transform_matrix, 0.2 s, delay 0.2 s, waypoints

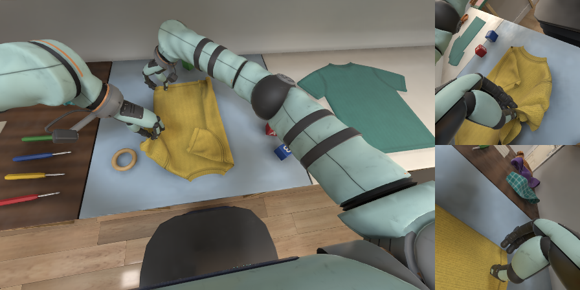R 653 124 31, 5 1 -100, 30 95 2, 30, tips 12 18 104, 18 61 106, 4 60 105. L 420 124 90, 0 14 -99, -1 99 14, 0, tips 11 -37 102, 17 -45 105, 3 -46 104. Base. Head -9 49. Camera 220 -10 438, 40 -10 -91, -14 -99 5
right matrix: -0.951 0.304 0.053 0.653 0.305 0.952 0.005 0.124 -0.049 0.021 -0.999 0.031; gripper: 0.030; thumb: 0.012 0.018 0.104; index: 0.018 0.061 0.106; middle: 0.004 0.060 0.105
left matrix: -1.000 -0.008 0.000 0.420 -0.008 0.990 0.139 0.124 -0.001 0.139 -0.990 0.090; gripper: 0.000; thumb: 0.011 -0.037 0.102; index: 0.017 -0.045 0.105; middle: 0.003 -0.046 0.104
base: 0.000 0.000 0.000
head: -0.150 0.849

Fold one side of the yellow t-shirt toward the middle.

right matrix: -0.952 0.299 0.058 0.653 0.300 0.954 0.007 0.124 -0.053 0.024 -0.998 0.019; gripper: 0.029; middle: 0.003 0.060 0.106
left matrix: -1.000 -0.007 0.000 0.420 -0.007 0.992 0.128 0.124 -0.001 0.128 -0.992 0.090; thumb: 0.016 -0.057 0.092; index: 0.017 -0.029 0.097; middle: 0.004 -0.038 0.100
